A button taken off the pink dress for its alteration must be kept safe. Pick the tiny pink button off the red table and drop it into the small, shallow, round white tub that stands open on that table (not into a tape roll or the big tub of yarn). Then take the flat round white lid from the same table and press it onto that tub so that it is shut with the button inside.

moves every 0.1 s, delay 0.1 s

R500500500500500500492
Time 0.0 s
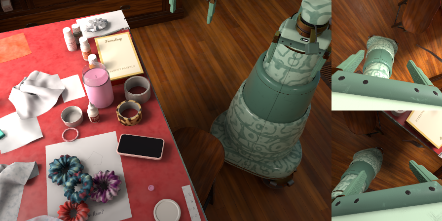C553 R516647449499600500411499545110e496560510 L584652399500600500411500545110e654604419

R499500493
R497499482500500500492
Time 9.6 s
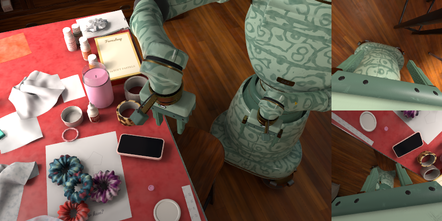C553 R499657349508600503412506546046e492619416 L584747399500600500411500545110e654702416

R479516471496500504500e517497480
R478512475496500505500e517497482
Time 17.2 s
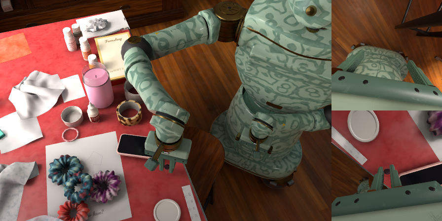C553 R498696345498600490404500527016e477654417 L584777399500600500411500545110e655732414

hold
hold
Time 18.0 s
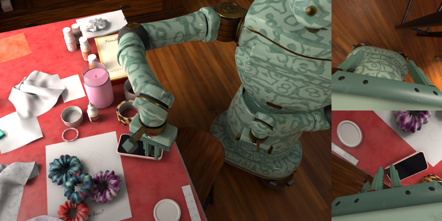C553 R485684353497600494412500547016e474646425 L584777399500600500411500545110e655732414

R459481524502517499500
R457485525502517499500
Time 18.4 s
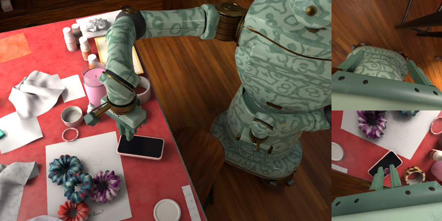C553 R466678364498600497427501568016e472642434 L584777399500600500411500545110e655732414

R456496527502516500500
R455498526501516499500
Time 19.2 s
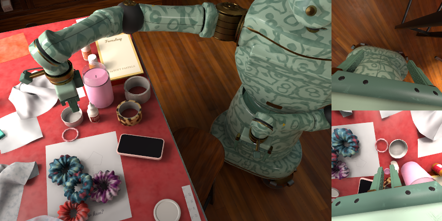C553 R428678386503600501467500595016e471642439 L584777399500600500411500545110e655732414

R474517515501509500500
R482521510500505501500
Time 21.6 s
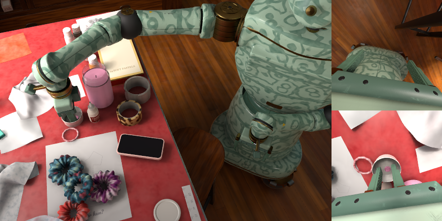C553 R424701393503600501476500597024e469652447 L584777399500600500411500545110e655732414

R505470495500498500500
R514465487500495500500
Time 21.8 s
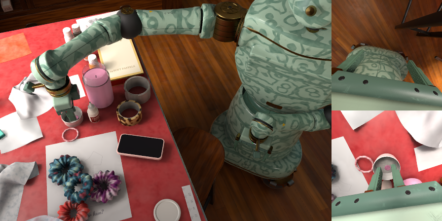C553 R424696393503600501476500597024e469650445 L584777399500600500411500545110e655732414

R524468476500492500500
R532475468500491500500
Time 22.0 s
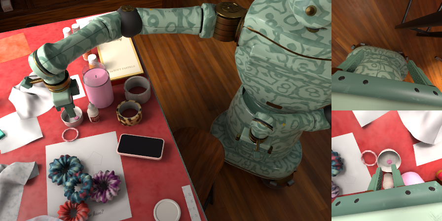C553 R428689389503600501472500596024e470647443 L584777399500600500411500545110e655732414

R537484464500491500500
R539490462500491500500
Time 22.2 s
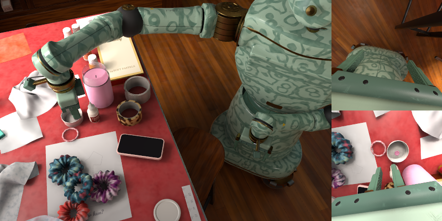C553 R435684381503600501465500594024e470645439 L584777399500600500411500545110e655732414

R539494461500490499500
R539496460500490499500
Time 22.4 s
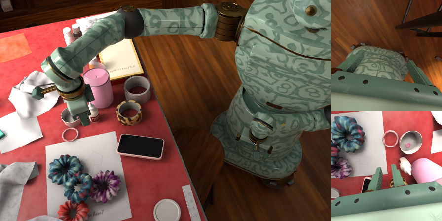C553 R443682373502600501458500591024e472644434 L584777399500600500411500545110e655732414

R539498461500491500500
R539499461500491500500
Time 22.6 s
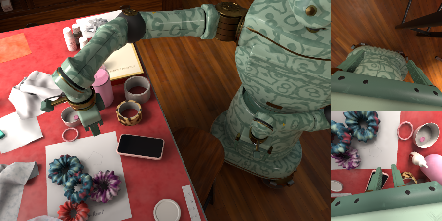C553 R452682364503600502452500588024e474643427 L584777399500600500411500545110e655732414

R539499461499491499512
R539499461499491499500
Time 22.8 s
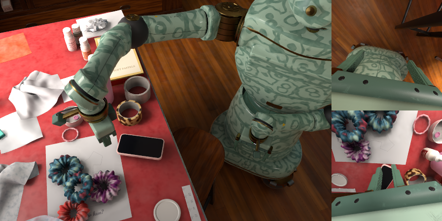C553 R460682355503600502446500584024e476643420 L584777399500600500411500545110e655732414

R539501461499490500519
R539504461500490500500
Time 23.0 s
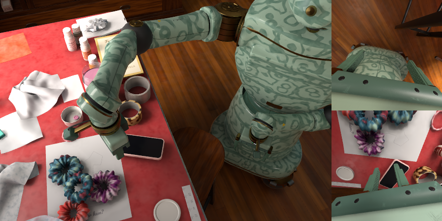C553 R468682347503600502440500580048e481642413 L584777399500600500411500545110e655732414

R539508462500491500512
R538512462499491500500
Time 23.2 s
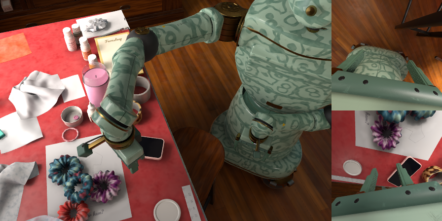C553 R477683338503600503434500575060e486643405 L584777399500600500411500545110e655732414

R535517465499491500512
R532521468499492500500
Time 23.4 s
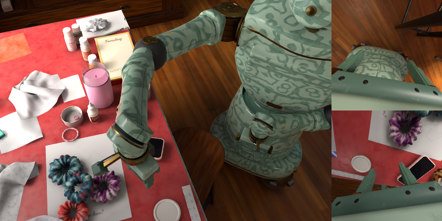C553 R485686330503600503429500571072e492645397 L584777399500600500411500545110e655732414

R528521472499493500513
R522520477
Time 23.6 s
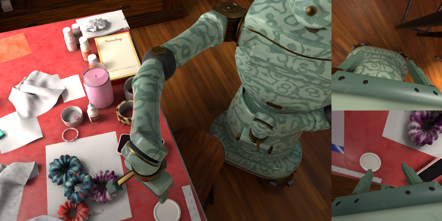C553 R491691323503600503425500567084e498647391 L584777399500600500411500545110e655732414

R517518483
R512515488
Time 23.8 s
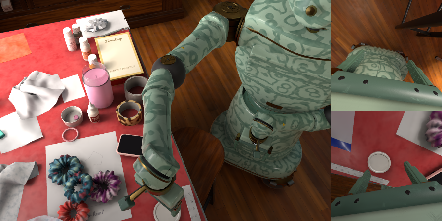C553 R496695319503600503424500565085e503649388 L584777399500600500411500545110e655732414

R507510492
hold
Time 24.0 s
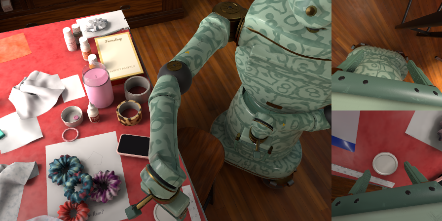C553 R498699316503600503424500565085e506651386 L584777399500600500411500545110e655732414

R501500500
R500499501
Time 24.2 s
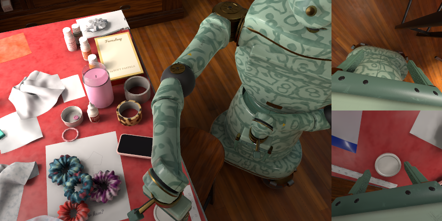C553 R499699316503600502424501565085e506651386 L584777399500600500411500545110e655732414

hold
R499503501500499500500
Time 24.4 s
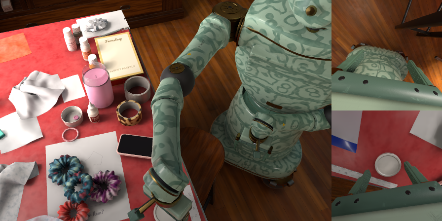C553 R499699316503600502424501565085e506651386 L584777399500600500411500545110e655732414

R499511503500499501500
R499515503
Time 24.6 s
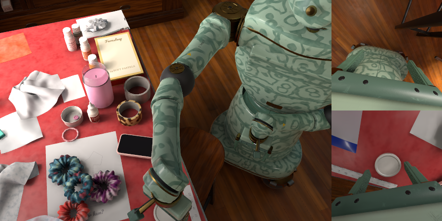C553 R498700316503600502424500565085e505652386 L584777399500600500411500545110e655732414

R500511502
R500505501
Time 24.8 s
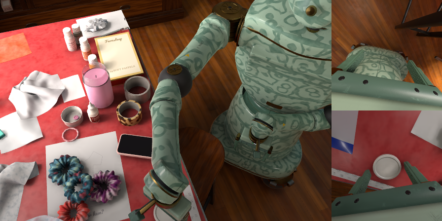C553 R498704316502600502424500565085e504654387 L584777399500600500411500545110e655732414

hold
hold
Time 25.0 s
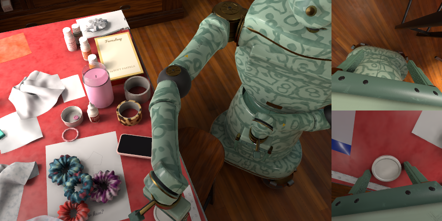C553 R498705317502600502424500565085e504654387 L584777399500600500411500545110e655732414

R501499500500500500473
hold
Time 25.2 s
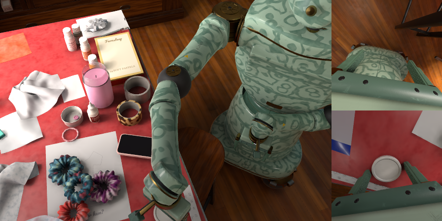C553 R498705317502600502424500565085e504654387 L584777399500600500411500545110e655732414

hold
hold
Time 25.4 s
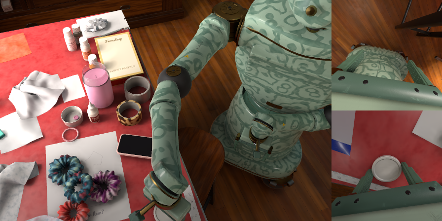C553 R498705316502600502424500565073e504654387 L584777399500600500411500545110e655732414

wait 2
R500499501
R500494501
R500488500
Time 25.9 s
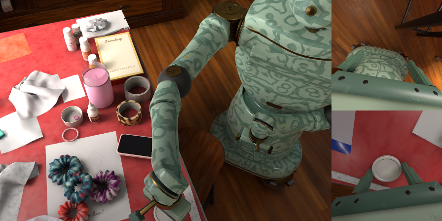C553 R498705317502600502424500565073e504654387 L584777399500600500411500545110e655732414

R500482500
R500480501
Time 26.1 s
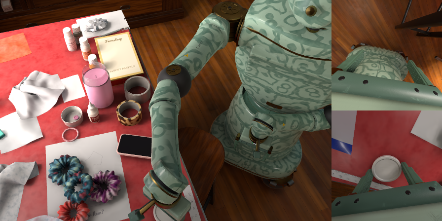C553 R498702316502600502424500565073e504652387 L584777399500600500411500545110e655732414

R500483501
R500487500
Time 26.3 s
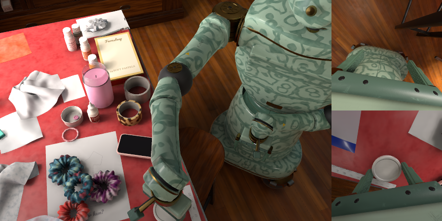C553 R498697317502600502424500564073e505650387 L584777399500600500411500545110e655732414

R500492500
hold
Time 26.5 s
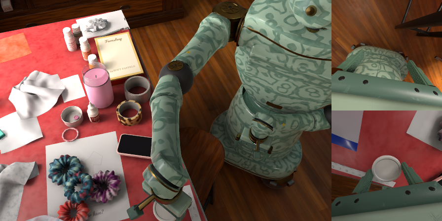C553 R498695316502600502424500565073e505649386 L584777399500600500411500545110e655732414

hold
hold
R495491506500502500500
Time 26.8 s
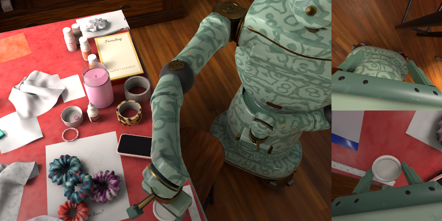C553 R498695316502600502424500565073e505649386 L584777399500600500411500545110e655732414

R488481513500504501500
R479474520499506501500
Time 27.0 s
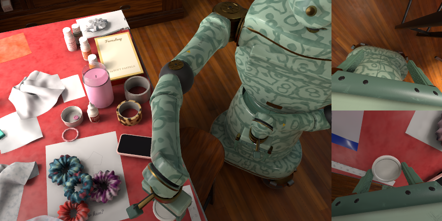C553 R497692318502600502425500566073e502647389 L584777399500600500411500545110e655732414

R474471524499507501500
R469472529499508501500
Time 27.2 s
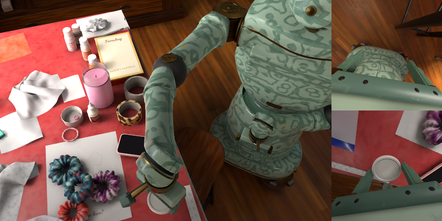C553 R492687322501600501428500570073e496644394 L584777399500600500411500545110e655732414

R467474532499509501500
R464479534499509501500
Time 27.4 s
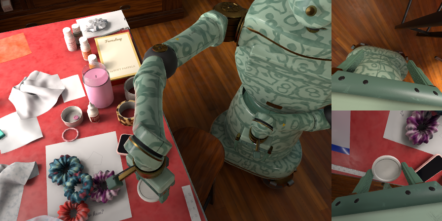C553 R485681329500600500433500574073e490641401 L584777399500600500411500545110e655732414

R462484535499509502500
R462489536499509502500
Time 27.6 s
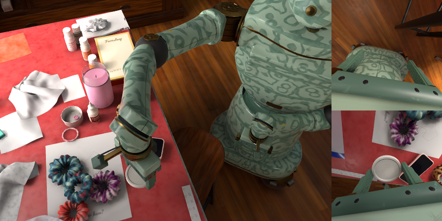C553 R477677336499600499438500578073e484640408 L584777399500600500411500545110e655732414

R461492537499509502500
R461496537500509502500
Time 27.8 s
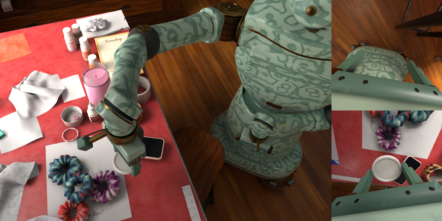C553 R469675344497600498443500582073e480639416 L584777399500600500411500545110e655732414

R461499537500509502500
R461499536499509502500
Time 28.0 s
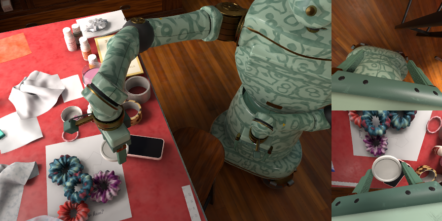C553 R460674352495600498449500586073e476640422 L584777399500600500411500545110e655732414

R461499537499509502500
R462501537499509502500
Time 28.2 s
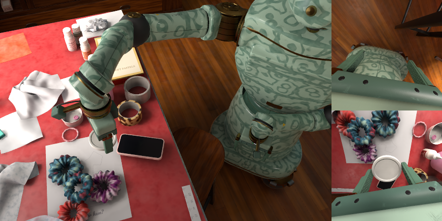C553 R452674360494600497455500589073e474641429 L584777399500600500411500545110e655732414

R462504537500509502500
R462508536500509502500
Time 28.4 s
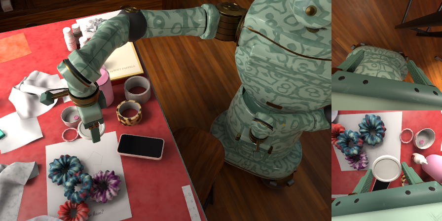C553 R443675368493600497461500592073e472642435 L584777399500600500411500545110e655732414

R463510535499509502500
R465512533499508503500
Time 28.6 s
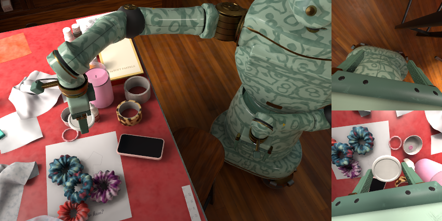C553 R435677376491600497468500595073e470644440 L584777399500600500411500545110e655732414

R469514530500507503500
R475515525500505502500
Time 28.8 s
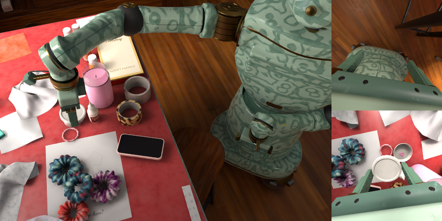C553 R428680383489599497473500596073e470646444 L584777399500600500411500545110e655732414

R479514520
R484512515
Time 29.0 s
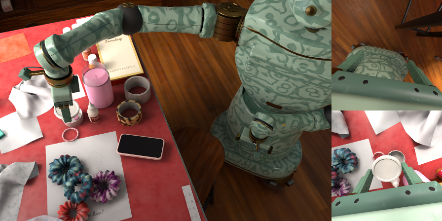C553 R422683388488599498476500597073e469648446 L584777399500600500411500545110e655732414

R489510511
R495505506
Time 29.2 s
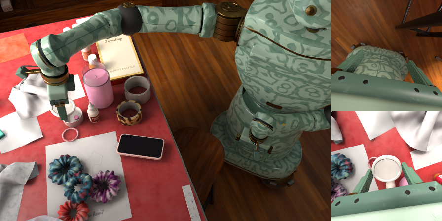C553 R419686390488599498476500597073e469649447 L584777399500600500411500545110e655732414

hold
hold
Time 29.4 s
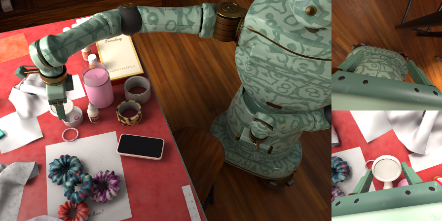C553 R418687392488599498476499597073e469649447 L584777399500600500411500545110e655732414

R500499500
hold
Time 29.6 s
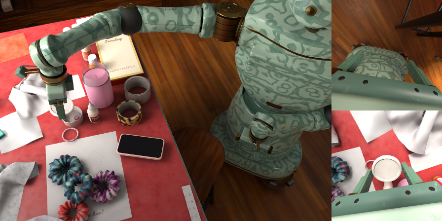C553 R418687391488599498476499597073e469649447 L584777399500600500411500545110e655732414

R504503501
R512511503
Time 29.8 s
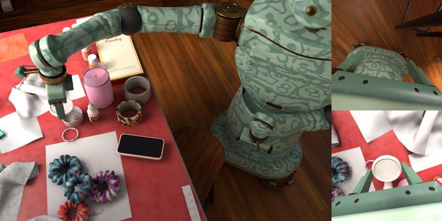C553 R419688391488599498476499597073e469649448 L584777399500600500411500545110e655732414

R515516504500500499500
R513516504
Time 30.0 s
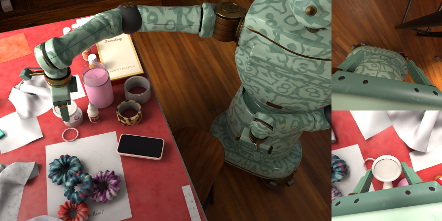C553 R422691392488599498476499597073e469651452 L584777399500600500411500545110e655732414

R508515503499501499500
R504512501
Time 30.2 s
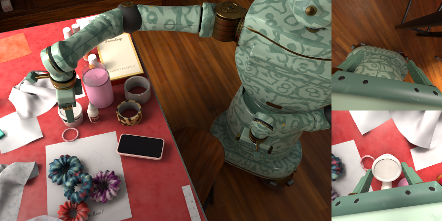C553 R424695393488599497477500597073e469652454 L584777399500600500411500545110e655732414

R500508500
R498503500
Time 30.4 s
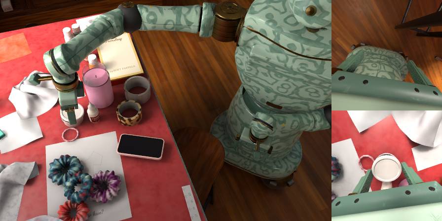C553 R424697393489599497477500597073e469653454 L584777399500600500411500545110e655732414

R497500499
R496499499
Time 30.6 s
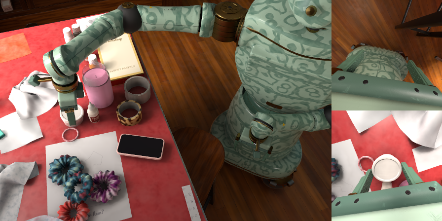C553 R423697393489599497477500597073e469653454 L584777399500600500411500545110e655732414

R497500499501500498500
R499501500502500493500
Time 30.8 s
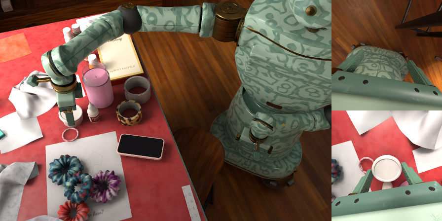C553 R422697392490599497477500597073e469653452 L584777399500600500411500545110e655732414

R500502501502500491500
R501502501502500491500
